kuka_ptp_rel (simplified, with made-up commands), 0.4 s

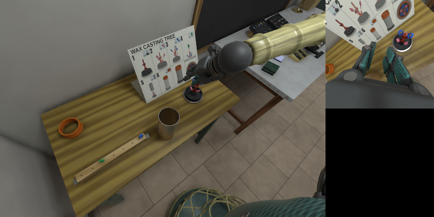R joints 137 60 55 135 77 77 -46, 628 -271 253, 53 -14 -84, -77 -50 -41, 30. Torso joints 589. Base. Camera 414 147 707, 35 -40 -85, -69 -72 6

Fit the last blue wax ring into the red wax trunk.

PTP_REL {A1 -1.71, A2 -16.22, A3 2.75, A4 -6.10, A5 11.07, A6 5.36, A7 12.63}
